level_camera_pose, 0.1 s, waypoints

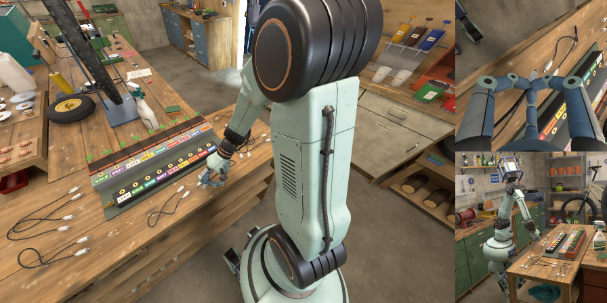R -86 564 288, -47 81 -36, -84 -30 45, 4, tips 0 -12 131, 8 4 131, -8 6 131. Base. Camera 1509, 0 78 63, 100 0 0
R479641322453581464416470545004t500500500i500500500m500500500 B500500500

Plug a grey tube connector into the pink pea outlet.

R478640322452580464416470546000t500506497i493496495m508495495
